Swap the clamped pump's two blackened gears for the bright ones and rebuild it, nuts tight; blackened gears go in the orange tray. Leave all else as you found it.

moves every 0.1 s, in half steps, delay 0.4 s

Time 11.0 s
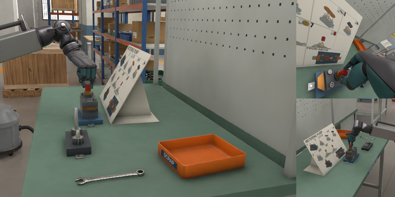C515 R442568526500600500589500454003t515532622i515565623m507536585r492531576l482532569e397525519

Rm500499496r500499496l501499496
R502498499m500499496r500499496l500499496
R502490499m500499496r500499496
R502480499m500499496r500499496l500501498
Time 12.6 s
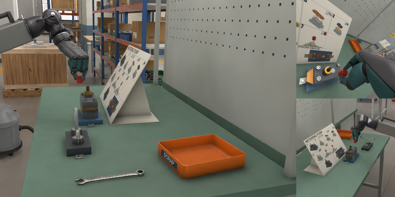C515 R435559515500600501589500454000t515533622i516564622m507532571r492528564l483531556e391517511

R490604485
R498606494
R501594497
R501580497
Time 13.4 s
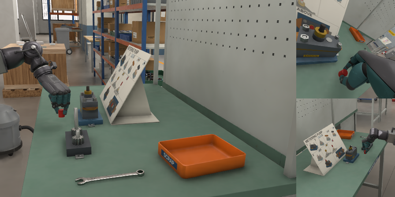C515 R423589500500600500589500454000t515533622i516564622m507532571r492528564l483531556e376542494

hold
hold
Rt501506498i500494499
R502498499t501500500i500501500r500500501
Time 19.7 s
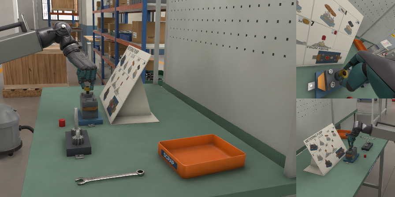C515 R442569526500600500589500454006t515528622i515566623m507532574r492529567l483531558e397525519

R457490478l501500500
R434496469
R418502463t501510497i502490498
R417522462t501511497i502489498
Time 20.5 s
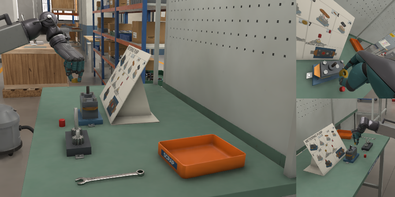C515 R431561521500600500589500454006t515529622i515567623m507533570r492528564l483531556e384520514

R501596497500502500500
R501584497
R501568497
R502548499
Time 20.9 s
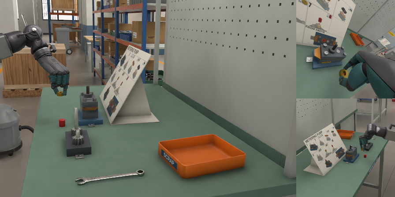C515 R418576515500600500589500454006t515529622i516566623m507533570r492528564l483531556e374532508

R502532499
R502516499
hold
hold
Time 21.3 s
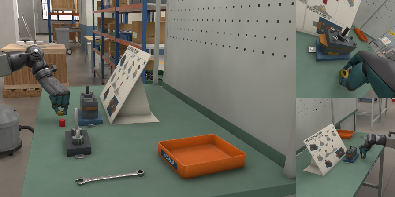C515 R418594515501600500588499453006t515529622i516566623m507533570r492528564l483531556e373547508

Rt501509497i501491498
R501498497t500503499i500497499r500500499
Rt500499500i500501500r500500501
Rr499500500
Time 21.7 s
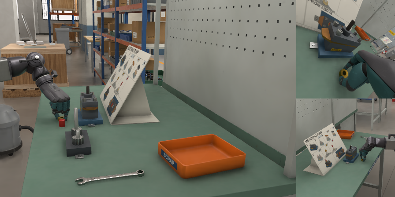C515 R418598516501600500589499453006t515529622i516566623m507533570r492528564l483531556e373551508

Rt500499500i500501500r500500499
Rt500499500r500500499
Rt500497500i500503500
R503496498t500496500i500503500
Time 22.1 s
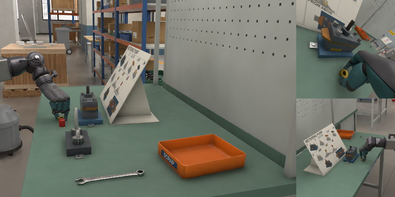C515 R418598515501600500589499453007t515528622i516567623m507533570r492528564l483531556e373551508

R502480499t500496500m500500503r500500502l500500502
R502460499m500502506r499501506l500499505
R502434499497502502500i499501500m500502508l499501507
R504416499493504504500m500500509l500500507
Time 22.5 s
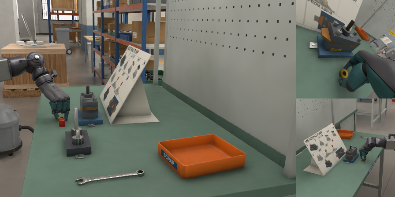C515 R418598515501600500589499453010t515527622i516569623m507533570r492528565l483531557e373551508

R504406502492504506500m500502509r499502505l499502508
R507404503488504508500r500502505
R522408514487506506500m499503505r500501503l500501505
R543422529486508507500r500501503l500501504
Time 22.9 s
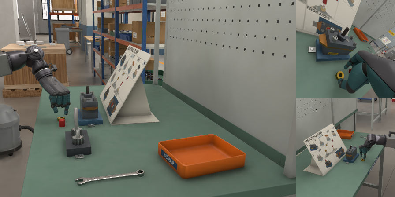C515 R418592515500600500588499453015t515523622i516571623m507533574r492529569l483530560e373544508

R564452546487508509500r500500502l500501502
R577478554487506509500m500500502l500501502
R584496557488506508500m500500501
R582508558490506507500
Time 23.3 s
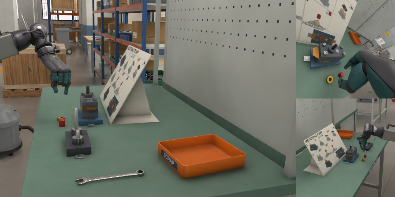C515 R419570517496600492586499450017t515523622i515572623m507536584r492531576l482532568e378527514

R567530547493504504500
R547546531495502503500
R524550515
R509540503
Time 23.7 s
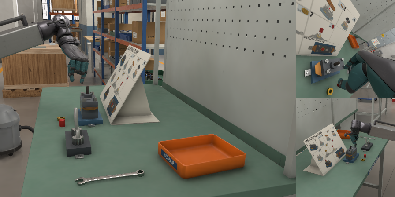C515 R434563527489598482584500445017t515523622i515572623m506536587r491531578l482532570e397520531

R501530497
R501522497
R501512497
hold
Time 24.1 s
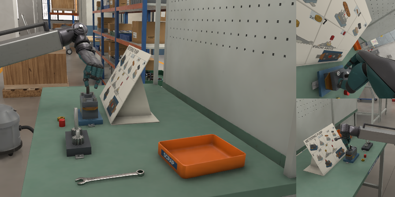C515 R444571535485596478582500443017t515523622i515572623m506536587r491531578l482532570e409527542

hold
R502500499
hold
hold
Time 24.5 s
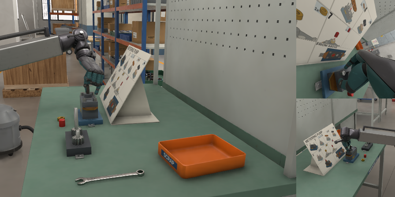C515 R444576535485597478582500443017t515523622i515572623m506536587r491531578l482532570e409532541

hold
R481500496t500503500i500499500
R467502498500502500500t500505500i500497500
R488500518
R522500533500500500500i500497500
R548500514t501507498i502490499m500499499r500500498l501500499
R553500479t502518494i504477496m500498496r500499496l501499497
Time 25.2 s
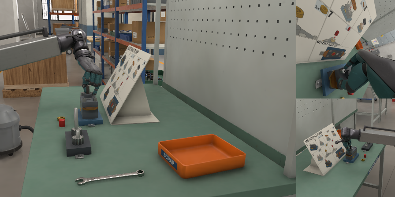C515 R442576535485597479582500443015t515524622i515572623m506536587r491531578l482532570e407532541

R524500453t503528488i505471491l502499496
R484500451t502521491i503478493m500498496r500499496l502499496
R452498482t497486505i496514503m500501503r500501502l500501503
R447500521t498487505i496512502m500501502r500500502l499501503
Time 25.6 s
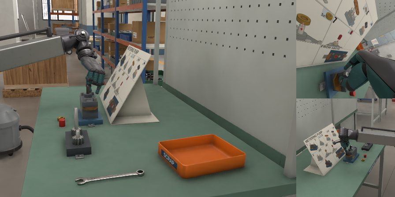C515 R447576538485597478582499443006t515530621i516566623m506536586r491531578l482532570e410532545

R476502550t499480507i498512502m500501503r500501503
R519502547i499505501m500501502l500501502
R547500517t499495501
R553500479t500499500i501493499
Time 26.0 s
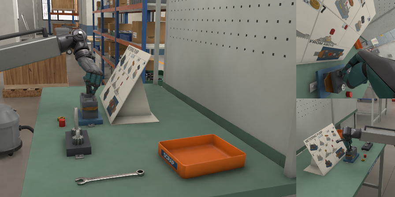C515 R443576532486597479582500443000t516541618i517559622m506535584r492531576l483532568e408532538

R523498451t500501500i500497500l500500501
R484498451
R453498481
R448500515t492505499
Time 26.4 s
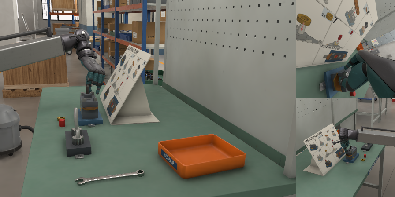C515 R445577539486597478582499443011t515527622i515570623m506536586r492532578l482533570e410532545

R479500545t497503499
R519500547t500501500
R548502518
R554502481i501493499
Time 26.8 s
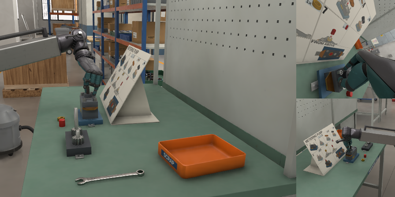C515 R444576531486597479582500443011t517526623i515567623m506536587r492532578l482533570e408532538

R523498451i500498500
R483498449
R453500481i500501500
R449500517t493505498
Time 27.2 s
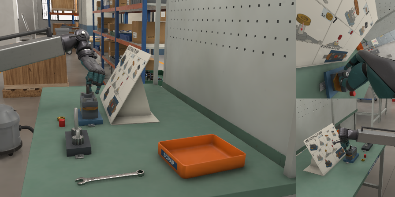C515 R447577538485597478582499443009t515528622i515568623m506536587r492532578l482533570e410532545

R479502545t497503499
R519500547t499501500
R548502518
R553500479i501493499
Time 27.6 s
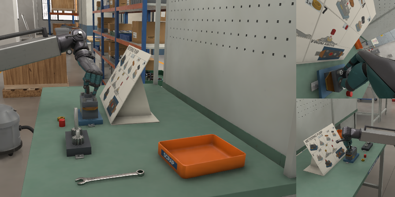C515 R442576532486597479582500443010t516527623i515566623m506536587r492532578l482533570e408532538

R523498451i500498500
R484498451
R453500481
R448500515
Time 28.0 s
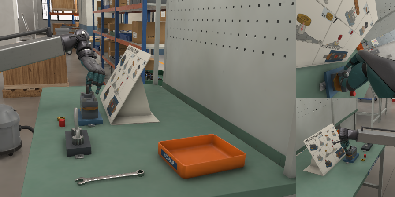C515 R447577538485597478582499443009t514528622i515568623m506536587r492532578l482533570e410532545

R478500543
R519500547
R551502519
R554502481i501492500
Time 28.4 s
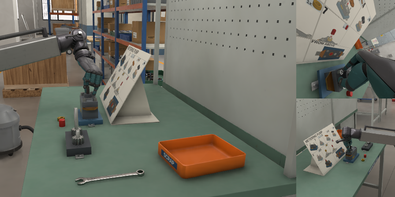C515 R442576532486597479582500443010t515527623i515567623m506536587r492532578l482533570e408532538

R524498450i500498500
R483498449
R453498481i500501500
R449500517t494506498
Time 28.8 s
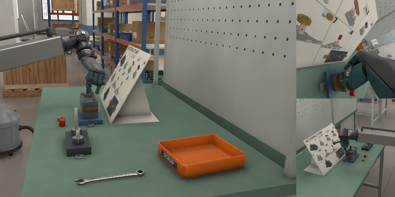C515 R447577538485597478582499443009t515528622i515568623m506536587r492532578l482533570e410532545

R479500545t498502499
R519500547t500500499
R548502518t501499500
R554502481i501493499
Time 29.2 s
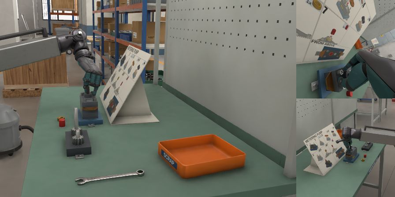C515 R442576532486597479582500443010t515527623i515567623m506536587r492532578l482533570e408532538

R523498451i500498500
R483498449
R453498481t498502500
R449500517t494506499
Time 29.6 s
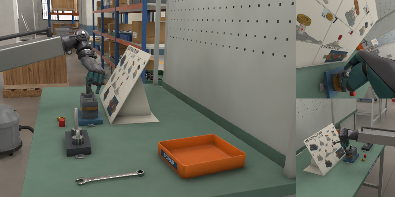C515 R447577538485597478582499443010t515528622i515568623m506536587r492532578l482533570e410532545

R479502545t497503500
R519500547t499501500
R549500520
R554500481i501493500
